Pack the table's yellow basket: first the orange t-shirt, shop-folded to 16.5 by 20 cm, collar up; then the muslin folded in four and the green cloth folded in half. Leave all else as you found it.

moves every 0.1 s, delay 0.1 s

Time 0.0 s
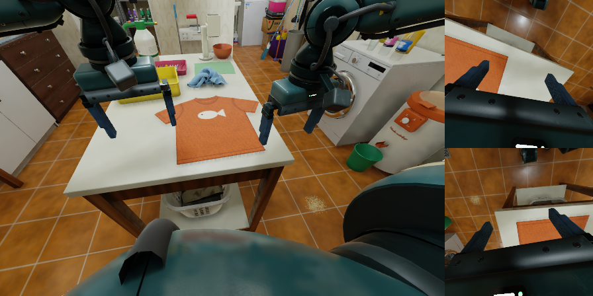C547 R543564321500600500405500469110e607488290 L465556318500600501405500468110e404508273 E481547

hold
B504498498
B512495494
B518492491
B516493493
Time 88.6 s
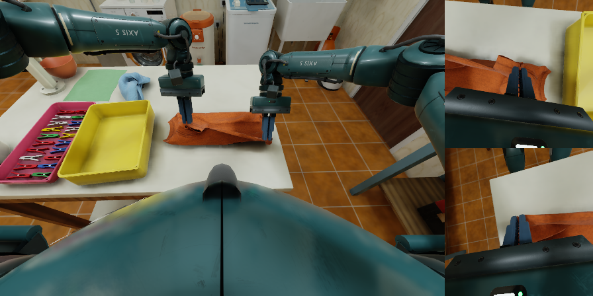C555 R542602332501579439400500498004e587534312 L480591338501593463401505512004e424520310 E500555

hold
R500500500
L500500500
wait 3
R501501497 L500500499
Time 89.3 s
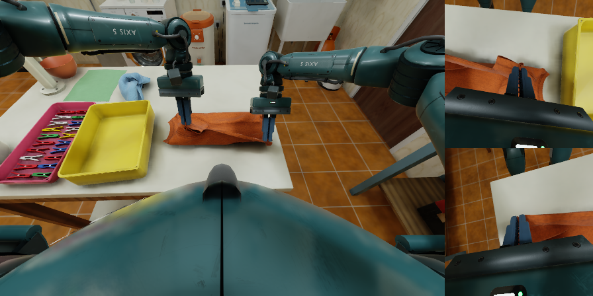C555 R542602331501579438400500498004e587534311 L480590337500593462401505511004e423520310 E500555

R501502494 L500500498500499500500
R501503492 L499500497499499500500
R502504491 L499500497
R502504490 L499500497498500500500
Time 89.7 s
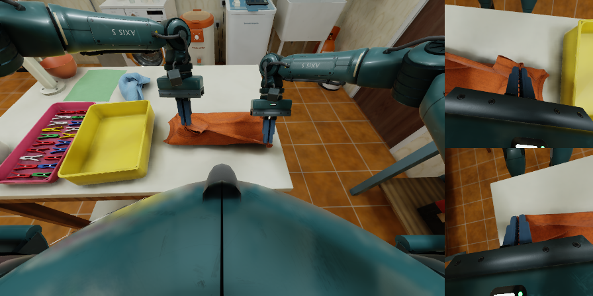C555 R542602329501579438400500498004e589534311 L480590336501592462401505510004e423520310 E500555

R502504490 L499500497
R501504491 L499500497499500500500
R501503493 L499500497
R501502496
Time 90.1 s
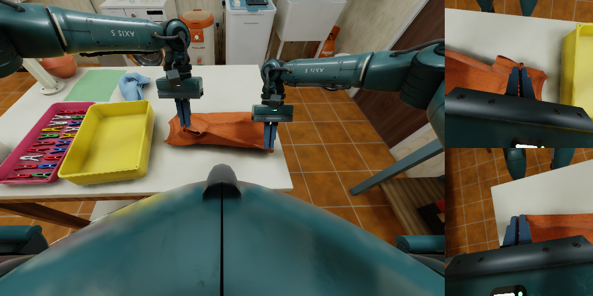C555 R542604325501579438400500498004e592534310 L479590335501592460401505510004e422520309 E500555

hold
hold
hold
R500499501 L500500501
R500498503499500500500 L500500502499501499500
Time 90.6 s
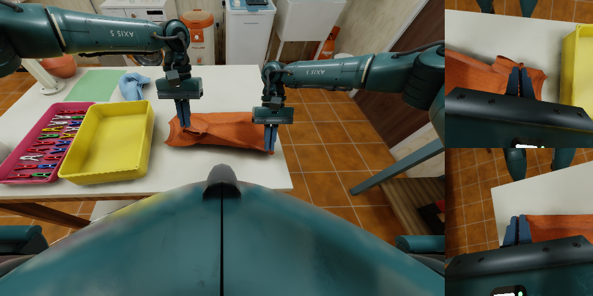C555 R543605324501579438400500498004e592535309 L479590334501592460401505510004e422520309 E500555

R500496505498500500500 L499501504499502499500
R500495506498499500500 L499502505499502499500
R500495507497499500500 L499503506499503499500
R500496508497500500500 L499504507499503499500
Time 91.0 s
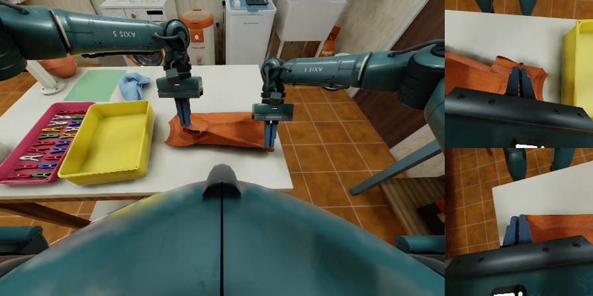C555 R543603326501577437400500498004e591535310 L479591336501591459401507513004e423521310 E500555

R501497508497500500500 L498505509499503499500
R500498507497500500500 L499505509499503499500
R500500507497500500500 L499506509500503499500
R500501507497500499500 L499508510500504498500
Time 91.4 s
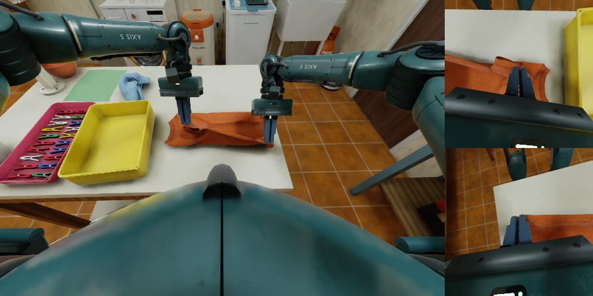C555 R543602329501575433400500498004e587536311 L478593339501590457402509516004e425524311 E500555

R500501507497500499500 L498510511500504498500
R500502507497500500500 L498512511499504498500
R501503507497500500500 L499513512500504498500
R501503506498499500500 L500513511500503498500
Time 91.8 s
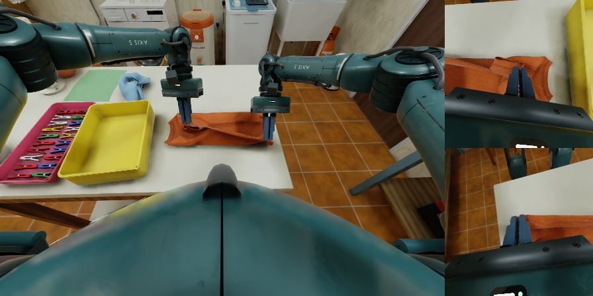C555 R542602333501571430400500498004e582538313 L478597344501590456403512522004e429528312 E500555

R500503504498499500500 L499510509500502499500
R500503503 L499507506500502500500
L500504503
hold
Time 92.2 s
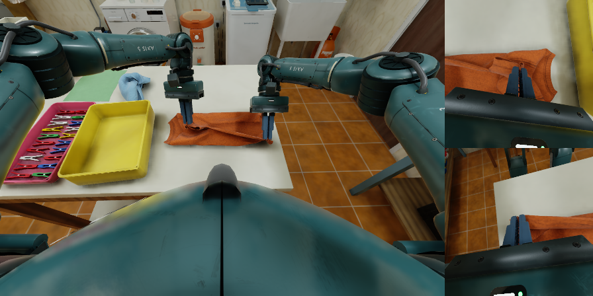C555 R542603335501570428400500498004e578541313 L478601347501590456404514526004e432531313 E500555

L500500500
hold
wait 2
R500500502500500500540 L499500503500500500540
R500500504500500500540 L499500505500500499540
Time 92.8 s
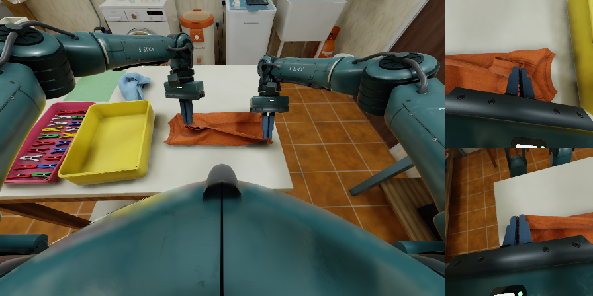C555 R543603335502570428400500498004e578541313 L478601347501590456404513526004e433532313 E500555

R500500505499500499540 L500500506500500500539
R500500505500500499532 L501500505
R500501502500500500500 L501500504500500500500
R500500501
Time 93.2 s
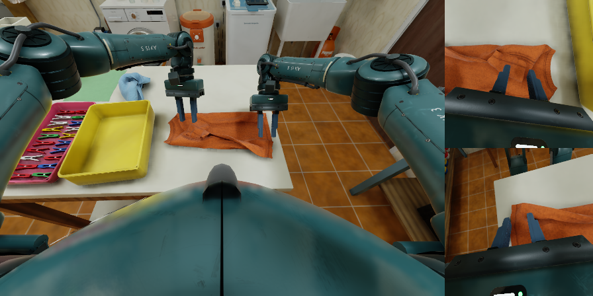C555 R543603337502570428400500498036e576542314 L478601349501590456404513526038e435532314 E500555

L500500500
hold
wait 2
R500500501501500500500 L500499501501500500500
R500499502503500500500 L499498502502499500500
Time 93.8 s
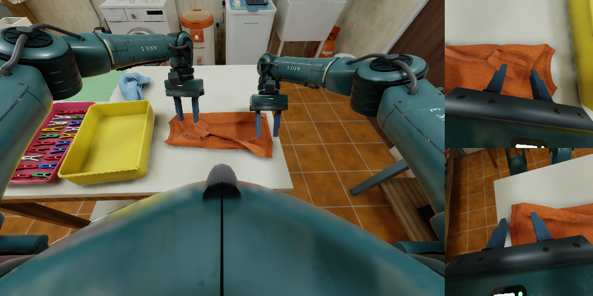C555 R542603337502569428400500498046e576542314 L478601350501590456404514526046e435533314 E500555

R500496503505500500500 L499496504503498501500
R499494505507500500500 L499494505504498501500
R500492506508500500500 L500491505505498501500
R500491507509500500500 L499490504506497501500
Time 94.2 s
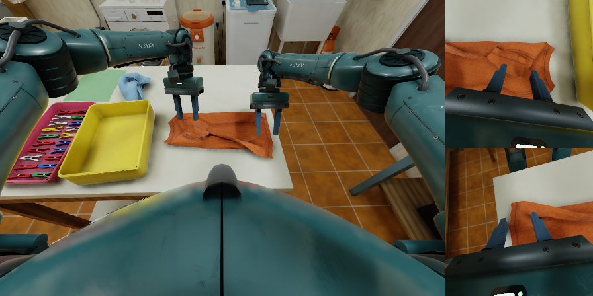C555 R542602338502574433400500498046e578539314 L477600351501591460404512524046e434531314 E500555

R501489508509501500500 L499489503507497502500
R501489508510501501500 L499489502507497502500
R502488508513500501500 L499487501507494502500
R502487509516500500500e519476493 L497486499508491502500e485481494
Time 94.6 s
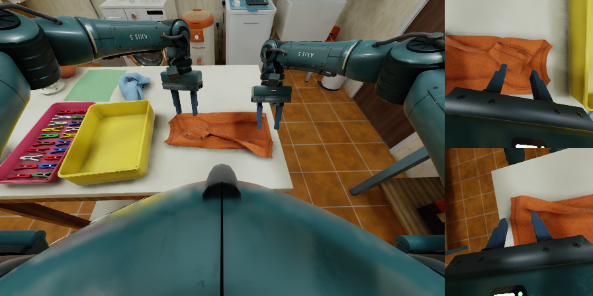C555 R543598341501582443400500498046e583533313 L477595352501595469403508521046e430526312 E500555

R503484509518500500500 L494485498509490502500
R504483509518500500500 L492484498509490502500
R504483509517500501500 L492484498509491502500
R504484510515500501500 L492485498508491502500
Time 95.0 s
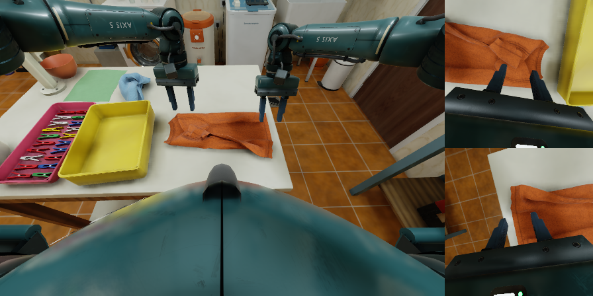C555 R544593344501592462400500498046e592524309 L476590352501598479401503511046e423519309 E500555

R504487508512500500500 L493488498506493502500
R502491505508500500500 L494492499504495501500
R501496502 L497496500
hold
